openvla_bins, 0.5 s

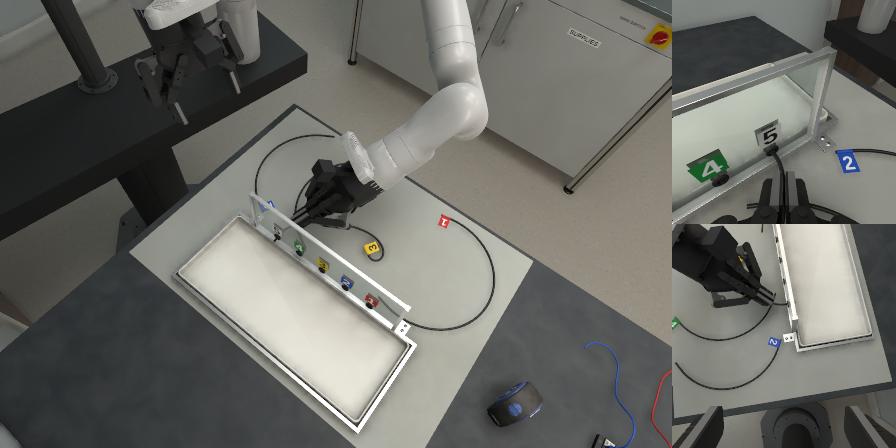R -189 -183 635, 16 65 74, -73 58 -35, 85. L -54 -14 759, -79 50 36, -33 -84 44, 2. Camera 711, 8 -49 -87

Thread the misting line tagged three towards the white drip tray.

128 128 128 128 128 128 255 119 134 124 129 122 118 61
